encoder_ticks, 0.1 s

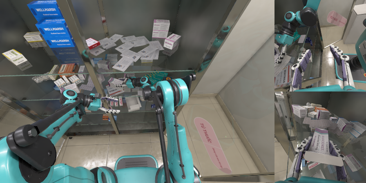R joints -9 48 141 63 58 105, 695 125 63, 40 83 -39, 90 -44 0, 57. L joints 22 6 136 53 98 84, 417 114 147, 16 -79 -60, -98 -21 0, 70. Torso joints 171. Camera 51 -2 737, 63 -3 -78, -4 -100 0
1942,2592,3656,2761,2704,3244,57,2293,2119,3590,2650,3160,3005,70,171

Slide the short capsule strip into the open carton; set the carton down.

1943,2579,3647,2761,2705,3243,55,2293,2119,3590,2650,3160,3005,69,171
